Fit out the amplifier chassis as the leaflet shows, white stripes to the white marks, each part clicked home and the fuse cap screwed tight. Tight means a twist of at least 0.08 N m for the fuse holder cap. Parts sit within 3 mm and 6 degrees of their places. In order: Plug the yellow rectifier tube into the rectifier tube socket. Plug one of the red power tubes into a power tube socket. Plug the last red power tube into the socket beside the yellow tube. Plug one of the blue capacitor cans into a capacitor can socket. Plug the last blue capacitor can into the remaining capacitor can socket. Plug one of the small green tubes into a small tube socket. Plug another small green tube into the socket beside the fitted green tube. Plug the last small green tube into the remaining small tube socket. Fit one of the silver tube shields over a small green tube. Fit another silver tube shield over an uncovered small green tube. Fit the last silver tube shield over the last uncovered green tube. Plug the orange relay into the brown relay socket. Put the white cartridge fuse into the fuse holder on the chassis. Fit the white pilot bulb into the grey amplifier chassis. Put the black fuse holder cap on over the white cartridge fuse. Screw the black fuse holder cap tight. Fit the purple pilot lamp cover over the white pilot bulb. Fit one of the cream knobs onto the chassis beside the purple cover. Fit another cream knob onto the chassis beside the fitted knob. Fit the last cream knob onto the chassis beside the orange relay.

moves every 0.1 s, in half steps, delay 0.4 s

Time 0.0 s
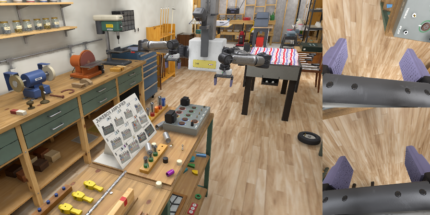C525 R518623711500600500409500541094e458589765 L601636635500600500409500541094e676602666

hold
R500498500 L500498500
R500492500e500492500 L500492500e500492500
R500482500e500482500 L500482500e500482500
R500472500e500472500 L500472500e500472500
R500466500e500464500 L500466500e500464500
R500458500e500458500 L500458500e500458500
R500450500e500454500 L500450500e500454500
R500442500e501450499 L500442500e499450499
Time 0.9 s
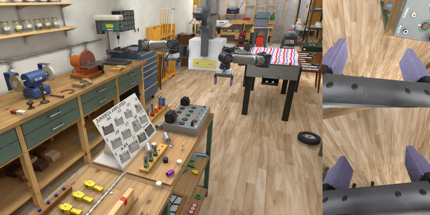C525 R518621711500600500409500541094e458587765 L601634635500600500409500541094e676601666

R500446500e501450499 L500446500e500450500
R500450500e500450500 L500450500e500452500
R500456500e500452500 L500454500e500454500
R500452500e500452500 L500452500e500452500
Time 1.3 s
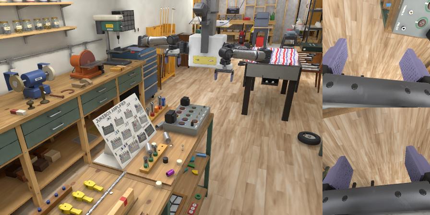C525 R518611711500600500409500541094e458576765 L601624635500600500409500541094e676590666

R500452500e500454500 L500452500e500452500
R500456500e500456500 L500456500e500454500
R500456500e500456500 L500456500e500456500
R500458500e500456500 L500458500e500456500
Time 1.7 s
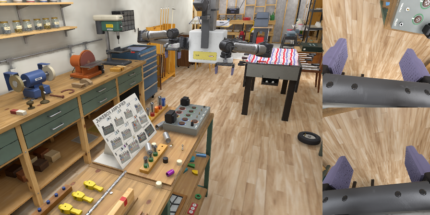C525 R518601711500600500409500541094e458566765 L601614635500600500409500541094e676580666

R500454500e500456500 L499454499e500456500
R500458500e500456500 L500458500e500456500
R500456500e500456500 L500456500e500456500
R500458500e500456500 L500456500e500456500
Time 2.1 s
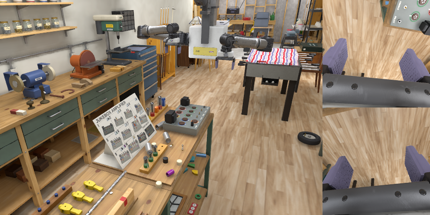C525 R518593711500600500409500541094e458559765 L601605636500600500409500541094e676573666

R500456500e500456500 L500454500e500456500
R500458500e500456500 L500458500e500456500
R500456500e500456500 L500458500e500456500
R500456500e500456500 L500458500e500456500
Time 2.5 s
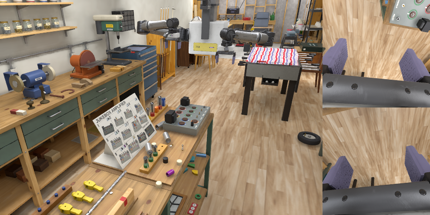C525 R518583711500600500409500541094e458549765 L601596635500600500409500541094e676563666

R500456500e500456500 L500456500e500456500
R500456500e500456500 L500456500e500456500
R500456500e500456500 L500454500e500456500
R500456500e500456500 L500456500e500456500
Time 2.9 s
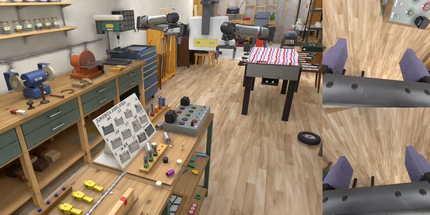C525 R518574711500600500409500541094e458540765 L601587635500600500409500541094e676554666

R500456500e500458500 L500456500e500456500
R500458500e500460500 L500460500e500458500
R500460500e500460500 L500460500e500460500
R500464500e500460500 L500464500e500462500
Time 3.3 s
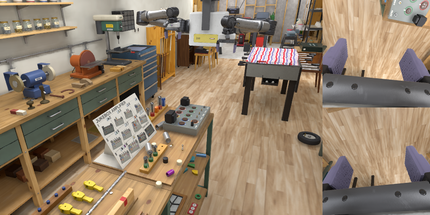C525 R518565711500600500409500541094e458531765 L601578635500600500409500541094e676545666

R500470500e500464500 L500468500e500464500
R500478500e499470499 L500476500e500470500
R500486500 L500486500e500480500
Le500492500
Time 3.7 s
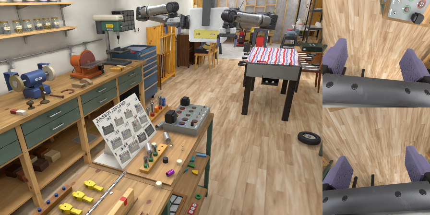C525 R518555711500600500409500541094e458521765 L601568635500600500409500541094e676534666

hold
R500496500 L500496500
hold
hold
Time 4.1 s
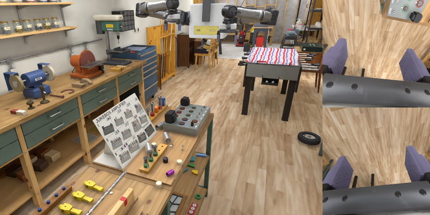C525 R518552711500600500409500541094e458517765 L601564635500600500409500541094e676530666

B501500499
B504500492
B510500481
B517500469
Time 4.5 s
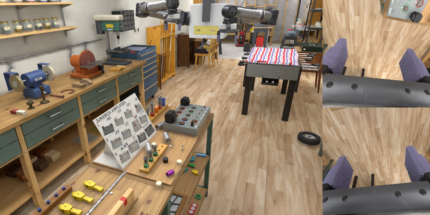C525 R518551711500600500409500541094e458517765 L601564635500600500409500541094e676530666

B523501458
B529502447
B534503438
B539504430
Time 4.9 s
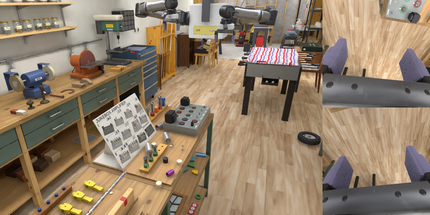C525 R513551711500600500411500545094e455517768 L592564632500600500411500545094e668530659

B542507424
B544510420
B545513418
B545516418
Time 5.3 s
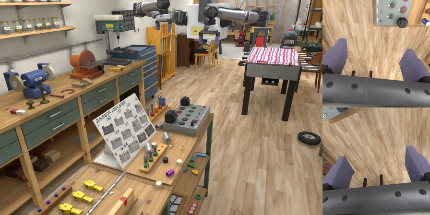C525 R498551714500600500418500557094e450517777 L565564624500600500418500557094e649530643

B543518420
B539519423
B535520428
B530519435
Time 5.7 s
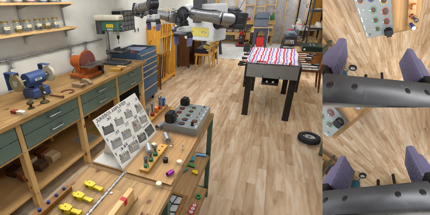C525 R479551720500600500434500575094e447517792 L524564617500600500433500575094e610530617

B525518444
B519515454
B514512465
B509508477
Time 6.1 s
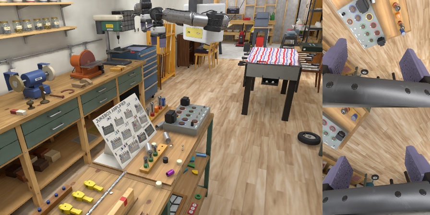C525 R467551727500600500451500587094e450517806 L488564617500600500451500587094e570530598

B505504489
hold
hold
hold
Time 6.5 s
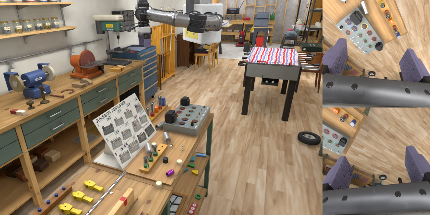C525 R462551733500600500463500593094e457517814 L469564621500600500463500593094e543530590

hold
hold
E512504
E537513
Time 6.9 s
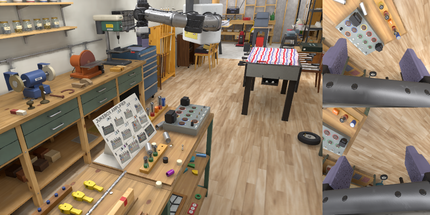C525 R461551733500600500463500593094e457517814 L468564621500600500463500593094e543530590

E571526
E605538
E631548
E646553
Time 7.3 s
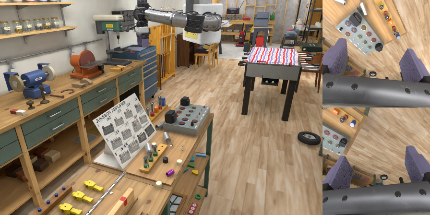C525 R461551733500600500463500593094e457517814 L468564621500600500463500593094e543530590

E647554
E635549
E610540
E576527
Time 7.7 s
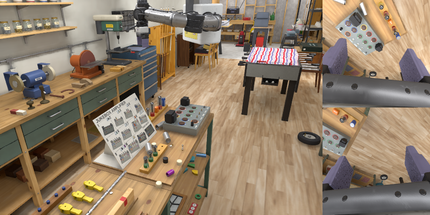C525 R461551733500600500463500593094e457517814 L468564621500600500463500593094e543530590

hold
hold
hold
hold
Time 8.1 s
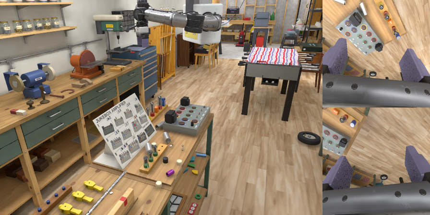C525 R461551733500600500463500593094e457517814 L468564621500600500463500593094e543530590

hold
hold
hold
L501516502500500500460
L502536504500498500460
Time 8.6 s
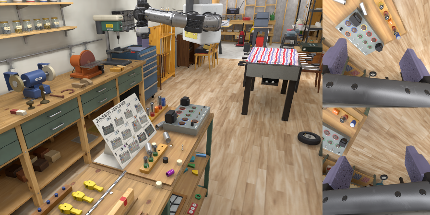C525 R461551733500600500463500593094e457517814 L468564621500600500463500593094e543530590

L505570507500498500460
L506598513500496500500
L510620517500496500460
L509626520500496500468e501554502
L512630521500496500500e500554504
L510628522501494502500e497556508
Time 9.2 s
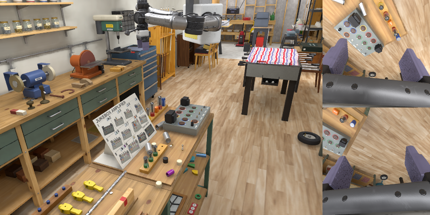C525 R461551733500600500463500593094e457517814 L468571622500600500462500593088e543533590

L512630521e496560511
L512630521500496500500e493558514
L511630524500496500500e490558517
L511628524500494500500
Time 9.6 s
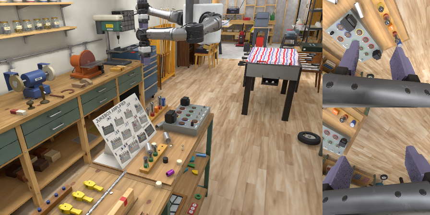C525 R461551733500600500463500593094e457516814 L470597626500600500460500592052e543545590

L512630521
L511626519501496502500
L509624520501496502500
L507610516500496500500e489554533
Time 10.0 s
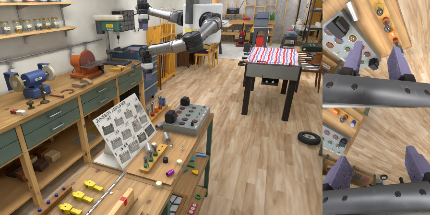C525 R461551733500600500463500593094e457517814 L472624630500600500457500590047e542557593

L505582511498496501500e490538526
L502550505
L501524502
hold
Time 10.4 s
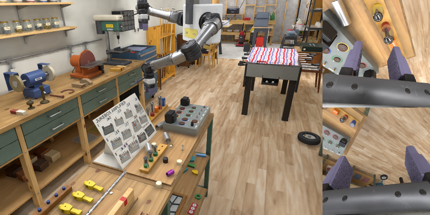C525 R461551733500600500463500593094e457517814 L475651634500600500454500589047e540571599

hold
hold
L491506491
L482514484
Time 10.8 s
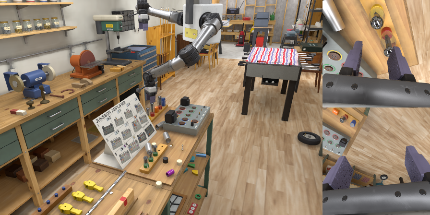C525 R461551733500600500463500593094e457517814 L475663636500600500452500588047e538577603

L476526480
L475532483
L482540488
L490546491
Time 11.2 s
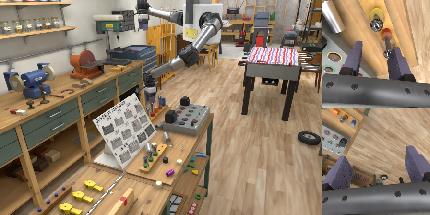C525 R461551733500600500463500593094e457517814 L474664635500600500452500588047e538577603

L496550495500500500500
L499552498
L500554500
L501552502e490526531
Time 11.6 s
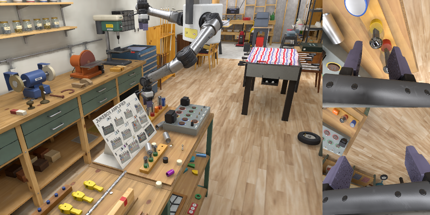C525 R461551733500600500463500593094e457517814 L470671632500600500452500588047e535581608

L500546500e489520529
L500536500
L500520500
L500506500
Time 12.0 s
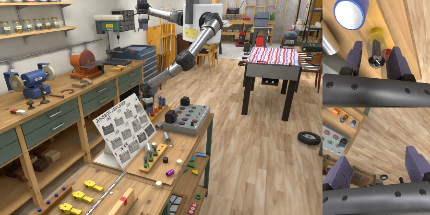C525 R461551733500600500463500593094e457517814 L469682631500600500452500588047e534587614

hold
L500500500500500500460
L500500500500500500460
L500500500500500500460
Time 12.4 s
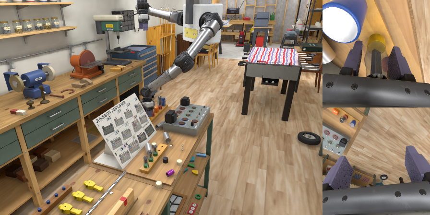C525 R461551733500600500463500593094e457517814 L469688632500600500452500588047e532591619

L500500500500500500460
L500500500500500500463
hold
hold
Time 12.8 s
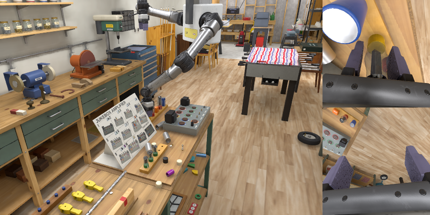C525 R461551733500600500463500593094e457517814 L469688631500600500452500588039e532591619

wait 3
L500488500
L502474499
L509456496500504500500
L522444495500510500500
L553438492502518499500
L586438486502524499500
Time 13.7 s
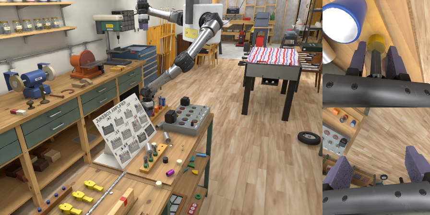C525 R461551733500600500463500593094e457517814 L469688632500600500452500588035e532591618

L610446482500526500500e582448418
L621454481500528500500
L623464482502528499500
L625476480501526497500
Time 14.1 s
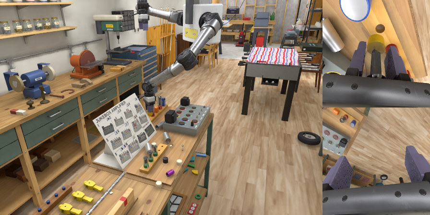C525 R461551733500600500463500593094e457517814 L474677631500600500458500591035e538584608

L615496484501526497500
L599516487502524499500
L564530491500516500500e535498491
L531532495500510500500e507506501
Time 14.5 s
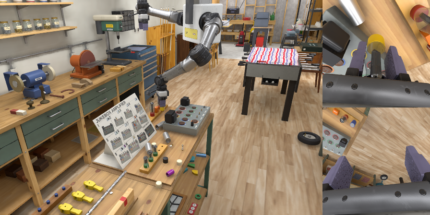C525 R461551733500600500463500593094e457517814 L501666626499600500479500598035e561572590

L504520498
hold
hold
hold
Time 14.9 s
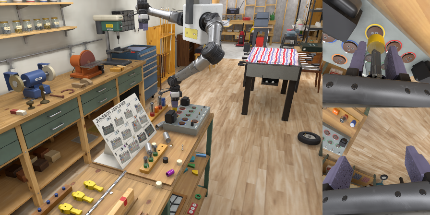C525 R462551733500600500463500593094e457517814 L519670624500600500493500600035e570572587

L501506502
L501512502
L501512502
L498510501498500501500
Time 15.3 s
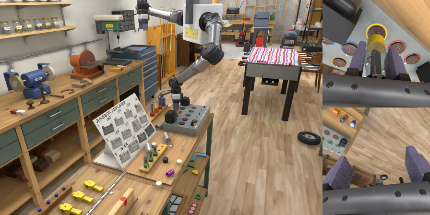C525 R461551733500600500463500593094e457517814 L519671624500600501494499600035e570572588

L500510500
L500512500
L500514500
L500516500
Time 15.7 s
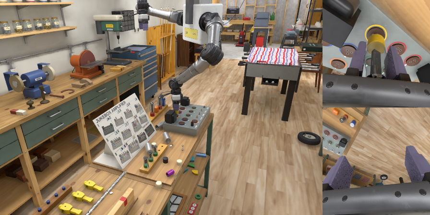C525 R461551733500600500463500593094e457517814 L519674624500600500494500600035e569573589

L500516500
L500516500
L501516502
L503520501
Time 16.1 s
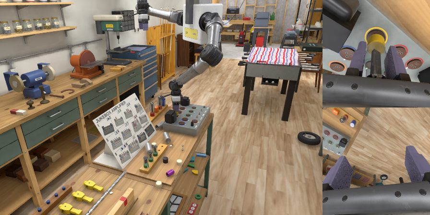C525 R461551733500600500463500593094e457517814 L519676624499600500494500600035e568575589

hold
L503516501
L503510501
L503502501
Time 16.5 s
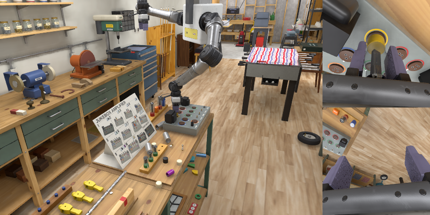C525 R461551733500600500463500593094e457517814 L519677624500600500494500600035e568576590

L503500501
hold
hold
hold
L500498500
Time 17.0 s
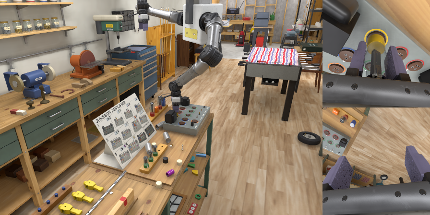C525 R461551733500600500463500593094e457517814 L519677624499600500494500600035e568576590

L500496500
hold
hold
L500496500500502500514
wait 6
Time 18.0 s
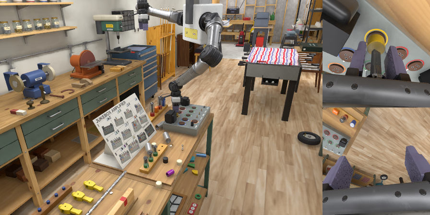C525 R461551733500600500463500593094e457517814 L519677624500600500494500600035e568576590

hold
hold
hold
L500492500
L500476500
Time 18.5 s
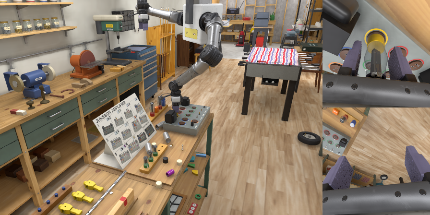C525 R461551733500600500463500593094e457517814 L519677624499600500495500600049e568575590

L499458498
L499444498
L498436501500500500508e512464484
L498434505e509462485
L487442530500506500500
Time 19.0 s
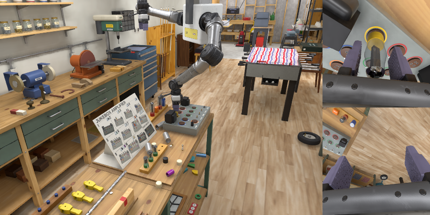C525 R461551733500600500463500593094e457517814 L519673624499600500495500600049e569574589

L468454571502514499500
L449470608502520499500
L441486624500522500500e400534540
L439500630499522498500e390540553
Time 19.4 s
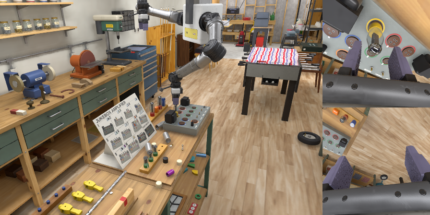C525 R461551733500600500463500593094e457517814 L518660625499600500495500600049e572567586

L438508632499522498500e388544567
L440516627500520500500e396544577
L445526618500520500500e408542583
L458532593500516500500e432536574
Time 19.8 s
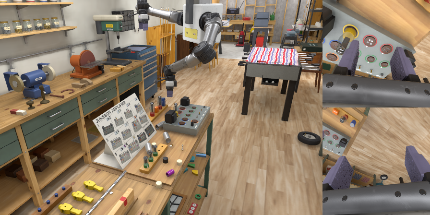C525 R461551733500600500463500593094e457517814 L508655647499600500509500600057e559570590

L475536557500512500500
L491530524
L498516505
L498502501501502502500
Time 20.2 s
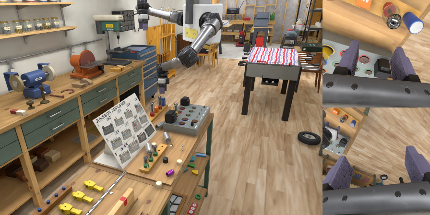C525 R461551733500600500463500593094e457517814 L496659672500600500524500597057e537579606

hold
hold
L490506502
L481516506
